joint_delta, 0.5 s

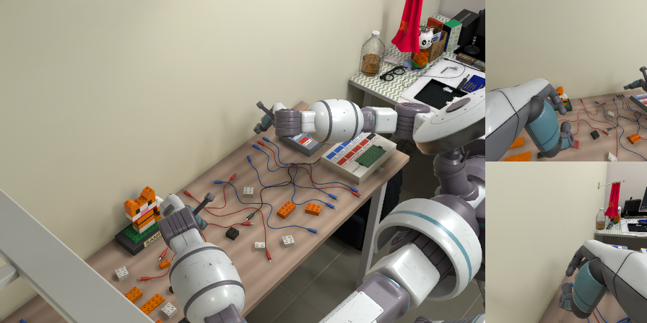R joints 88 32 -64 100 12 -103 139, 877 -159 128, 63 13 -77, 21 -98 0, 7, tips 24 38 133, 27 78 135, 8 54 93. L joints 60 91 -27 115 107 -46 31, 637 398 278, 0 -57 -82, -100 1 0, 8, tips 25 -38 133, 26 -78 135, 9 -54 93. Torso joints 422. Camera -244 1157 1560, 50 -54 -68, -74 -67 -1

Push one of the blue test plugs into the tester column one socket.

R466419478380442468603500t500500500i500500500m500500500 L500501499500502502499501t500501500i500499501m500500501
